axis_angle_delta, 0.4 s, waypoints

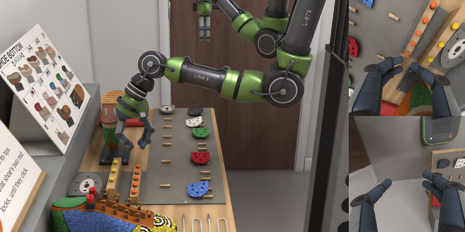R 304 -490 244, 0 0 -100, 3 100 0, 65, tips 0 -41 146, 12 40 146, -12 40 146. L 537 146 101, -4 -2 -100, 94 35 -5, 14, tips 0 16 145, 12 -15 146, -12 -15 146. Base. Camera 424 1307 710, 0 -91 -41, -100 0 -1

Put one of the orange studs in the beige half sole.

right position: 0.0 0.0 -0.1; gripper: 6.4; thumb: 0.0 0.0 0.0; index: 0.0 0.0 0.0; middle: 0.0 0.0 0.0
left position: -0.1 0.3 -4.8; rotation: -0.12 -0.54 0.83 0.7; gripper: 1.4; thumb: 0.0 0.1 0.1; index: 0.0 0.0 0.1; middle: 0.0 0.0 0.1
base: 0.0 0.0 0.0
